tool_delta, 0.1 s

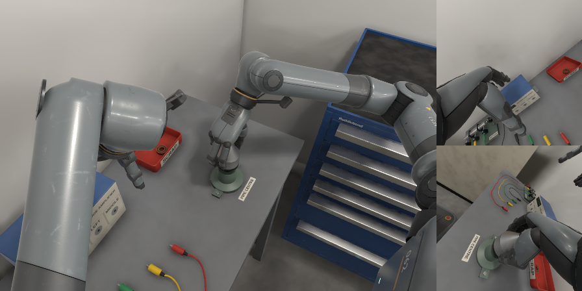R 37 674 533, -2 100 1, -63 -1 -78, 48, tips 17 16 123, 27 80 125, 6 81 124, -14 43 56. L -177 483 353, 0 100 0, 85 0 -53, 96, tips 17 13 122, 29 -106 123, 6 -107 125, -18 -107 121. Base. Camera 1633, 1 77 64, 100 -1 0

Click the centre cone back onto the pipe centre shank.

R499499499501502500485t506548482i498476495m500473492r500500500 L501497501500500500500 B500500500
